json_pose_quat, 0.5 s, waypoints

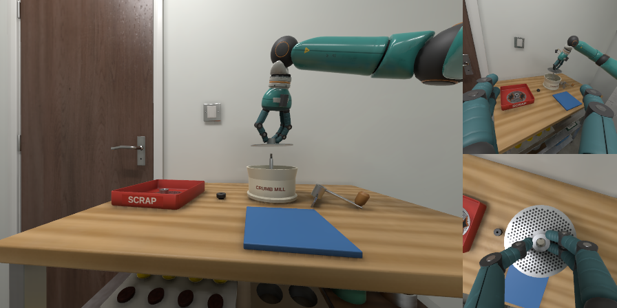R 574 -362 191, 36 -10 -93, -20 -98 3, 18, tips 0 -18 144, 12 17 145, -12 18 146. L 440 179 318, 48 -87 -7, -87 -49 8, 126, tips 0 75 145, 12 -74 147, -12 -74 147. Base. Head -25 0. Camera 179 -38 141, 91 -42 0, -42 -91 0
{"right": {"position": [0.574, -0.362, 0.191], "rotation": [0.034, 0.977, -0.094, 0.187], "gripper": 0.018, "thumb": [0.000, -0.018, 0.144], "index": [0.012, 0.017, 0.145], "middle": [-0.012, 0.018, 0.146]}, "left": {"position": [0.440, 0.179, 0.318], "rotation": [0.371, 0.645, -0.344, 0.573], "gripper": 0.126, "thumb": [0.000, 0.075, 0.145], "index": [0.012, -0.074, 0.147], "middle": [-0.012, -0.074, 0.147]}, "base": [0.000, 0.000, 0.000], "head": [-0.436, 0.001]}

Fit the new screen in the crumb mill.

{"right": {"position": [0.580, -0.366, 0.180], "rotation": [0.043, 0.972, -0.118, 0.199], "gripper": 0.003, "thumb": [0.000, 0.000, 0.137], "index": [0.012, 0.003, 0.140], "middle": [-0.012, 0.003, 0.141]}, "head": [-0.436, 0.000]}
